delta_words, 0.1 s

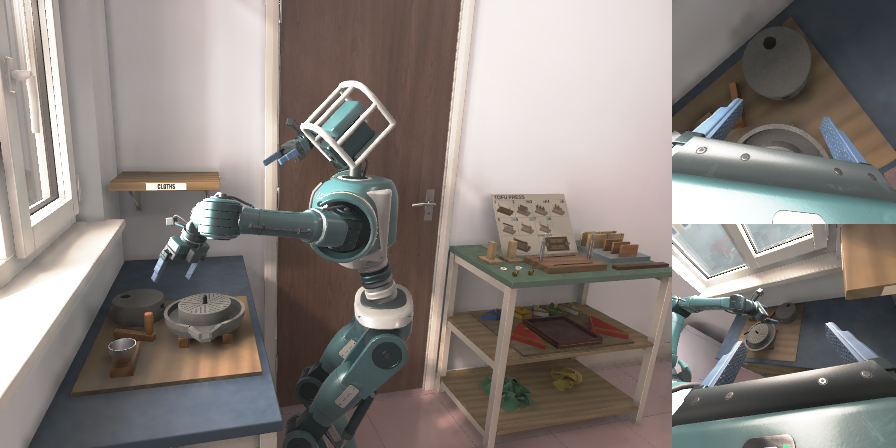R -204 179 1556, -69 46 -55, -55 16 82, 110. L -444 477 1216, -47 88 5, 52 23 82, 108. Base. Camera 624, 1 24 97, 100 -4 0

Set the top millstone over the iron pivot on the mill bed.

R right 0 L left 27 down 3 away 6 tipnear 4 cw 14 tipright 6 B500500500
